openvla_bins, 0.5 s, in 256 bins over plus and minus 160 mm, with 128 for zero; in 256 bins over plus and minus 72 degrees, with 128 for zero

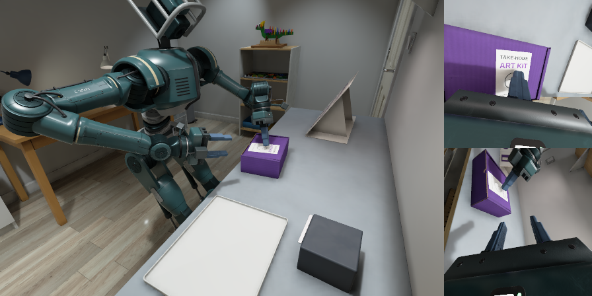R 11 -8 742, 91 -3 41, 21 -83 -52, 50. L 172 -20 900, 12 99 5, -46 10 -88, 0. Base. Camera 1278, -3 -89 -46

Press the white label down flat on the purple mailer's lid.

128 128 128 128 128 128 116 113 136 138 128 128 128 1 128 128 128
